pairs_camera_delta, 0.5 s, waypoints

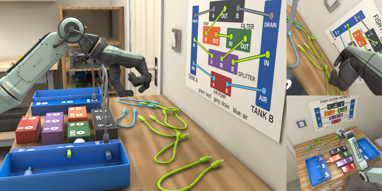R -17 -1 915, 34 94 5, 87 -34 37, 6, tips 22 38 129, 24 75 131, 8 53 90, -13 48 80. Base. Camera 371, 0 -97 -25

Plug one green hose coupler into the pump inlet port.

position x=+62 y=+34 z=-71 rotation rx=+16.5 ry=+21.5 rz=+13.5 thumb thumb_x=+0 thumb_y=+0 thumb_z=+0 index index_x=+0 index_y=+0 index_z=+0 middle middle_x=+0 middle_y=+0 middle_z=+0 ring ring_x=+0 ring_y=+0 ring_z=+1 | base forward=+0 left=+0 turn_left=+0.0
